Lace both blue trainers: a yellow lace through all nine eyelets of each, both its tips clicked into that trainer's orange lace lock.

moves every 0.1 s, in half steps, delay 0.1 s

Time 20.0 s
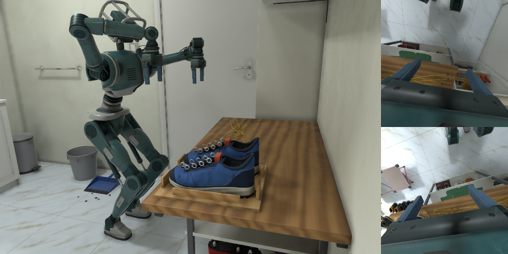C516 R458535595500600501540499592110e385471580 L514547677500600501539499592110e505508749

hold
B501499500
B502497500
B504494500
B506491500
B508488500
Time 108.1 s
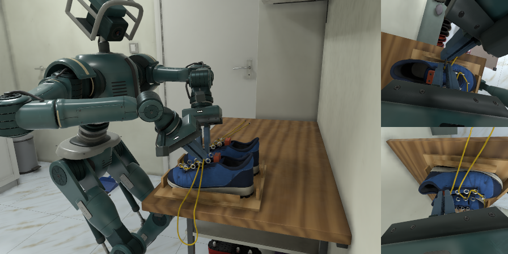C516 R507569436559574532420553527004e400529406 L508570444501590456405515528005e510524543

hold
hold
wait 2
R500500500500500500510
R500500500500500500506
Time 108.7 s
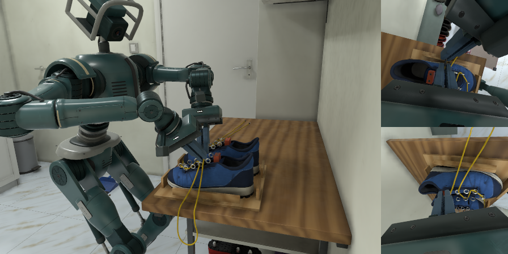C516 R507569436559574532420553527008e400529406 L508570444501590456405515528004e510524543

hold
hold
R500500504500502504514 L503502508498500498500
R501498512497502512500 L506504524492500497500
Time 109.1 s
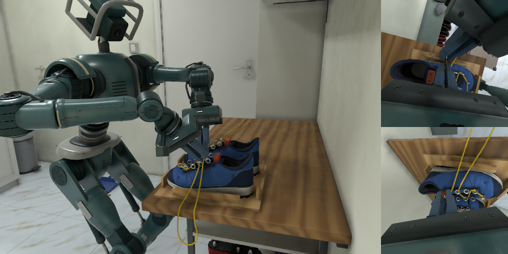C516 R507569436559574532420553527010e400529406 L508570444501590456405515528004e510524543

R504496524495502520500 L511506541488502495500
R504496534494504528500 L512508555484502495500
R505496536492506531500 L512510561482504495500
R502494534490506531500 L510510561482504495500
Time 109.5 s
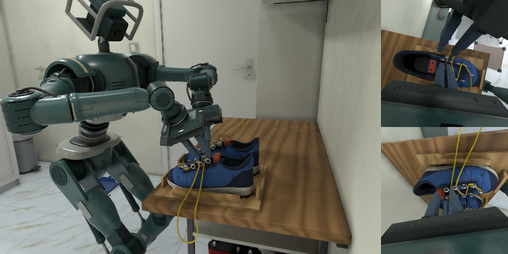C516 R507568442545585528412538528024e411527407 L511571455504584445406522527004e519526559

R504498532494504525500 L510510553486504495500
R506504528495502518500 L511512543490502497500
R508514526497502510500 L512518533494500498500
R512522525 L516520525
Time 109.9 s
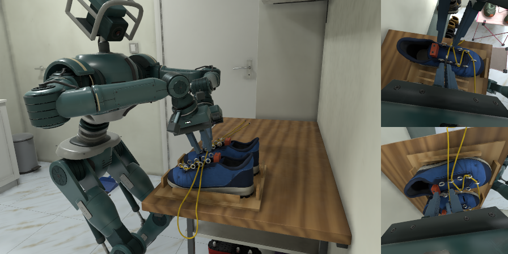C516 R508568448533591524408526528024e420525409 L513573463505579439407527527004e523529570

R512524521500500502500 L517516511
R509518511 L520508499
R504510506 L518502493
hold
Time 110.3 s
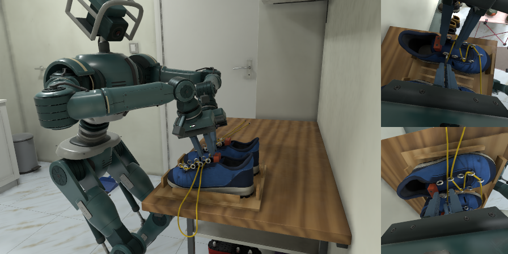C516 R510572451532592524408525529024e424527410 L517576465505578438407527527004e523531573

R500502502
hold
hold
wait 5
R502500502502498498486 L500510498498500500500
